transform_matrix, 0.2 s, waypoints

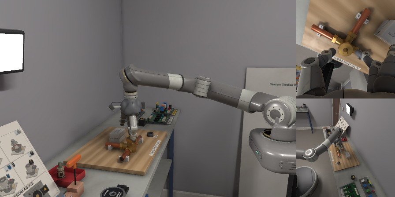R 702 -28 970, 0 0 -100, 38 -93 0, 59, tips 0 -42 175, 30 125 157, 0 40 178, -30 124 157. Base. Camera 443 1036 1379, 16 -96 -21, -99 -16 -1
matrix: 0.926 0.378 -0.001 0.702 0.378 -0.926 0.002 -0.028 0.000 -0.002 -1.000 0.970; gripper: 0.059; thumb: 0.000 -0.042 0.175; index: 0.030 0.125 0.157; middle: 0.000 0.040 0.178; ring: -0.030 0.124 0.157
base: 0.000 0.000 0.000

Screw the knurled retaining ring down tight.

matrix: 0.667 0.745 -0.002 0.702 0.745 -0.667 0.002 -0.027 0.000 -0.003 -1.000 0.968; thumb: 0.000 -0.043 0.175; index: 0.030 0.124 0.157; ring: -0.030 0.125 0.157
